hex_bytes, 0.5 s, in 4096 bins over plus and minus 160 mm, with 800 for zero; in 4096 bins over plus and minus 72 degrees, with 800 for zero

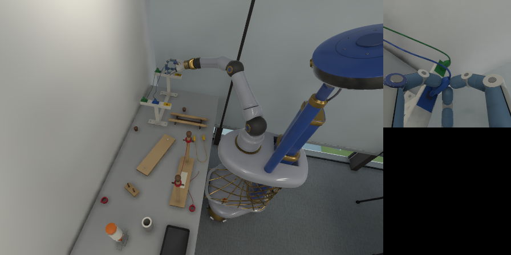R -137 928 1271, -92 34 18, 12 -19 97, 13, tips 0 -19 132, 11 7 131, -10 6 132. Base. Camera 1175, 4 78 62, 100 -5 0

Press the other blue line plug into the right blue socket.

79D7F2805800800800FFF800800800800800800800800800800800800
